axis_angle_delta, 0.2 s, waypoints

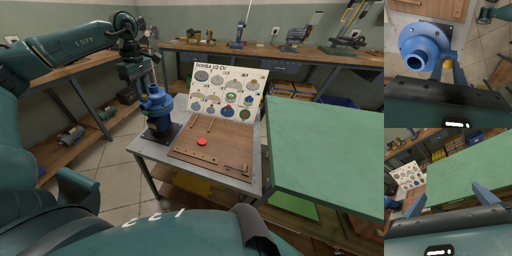R 214 -502 483, 86 4 -50, -4 -99 -14, 110. L 465 362 258, 0 -1 -100, -100 9 0, 25. Base. Head 20 42. Camera 107 29 496, 69 26 -68, 35 -94 0

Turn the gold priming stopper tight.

right position: 0.0 0.0 0.0
left position: 0.0 -0.1 0.0; rotation: -0.01 -0.02 -1.00 27.0; gripper: 0.0
base: 0.0 0.0 0.0
head: -0.1 0.0
